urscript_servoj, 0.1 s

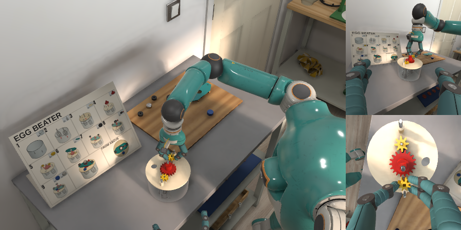R joints 105 50 -69 96 -84 96 -94, 491 -95 138, 1 -2 -100, 96 -29 2, 17, tips 0 -17 145, 12 17 146, -12 17 147. L joints 25 41 18 117 -69 66 -135, 453 196 197, 36 -93 -7, -93 -37 0, 126, tips 0 75 145, 12 -74 147, -12 -74 147. Torso joints 447. Base. Camera 457 701 1170, 3 -69 -72, -100 -4 0
servoj([1.8369, 0.8761, -1.1992, 1.6747, -1.4590, 1.6823, -1.6404]) # right
rq_move(220) # right
set_thumb([0.000, -0.017, 0.145]) # right
set_index([0.012, 0.017, 0.146]) # right
set_middle([-0.012, 0.017, 0.147]) # right
servoj([0.4295, 0.7182, 0.3125, 2.0448, -1.2072, 1.1523, -2.3536]) # left
rq_move(0) # left
set_thumb([0.000, 0.075, 0.145]) # left
set_index([0.012, -0.074, 0.147]) # left
set_middle([-0.012, -0.074, 0.147]) # left
set_torso([0.447])
set_base([0.000, 0.000, 0.0000])

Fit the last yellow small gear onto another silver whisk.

servoj([1.8326, 0.8755, -1.2010, 1.6766, -1.4629, 1.6785, -1.6399]) # right
rq_move(250) # right
set_thumb([0.000, -0.008, 0.142]) # right
set_index([0.012, 0.011, 0.144]) # right
set_middle([-0.012, 0.010, 0.144]) # right
set_base([0.000, 0.000, -0.0002])
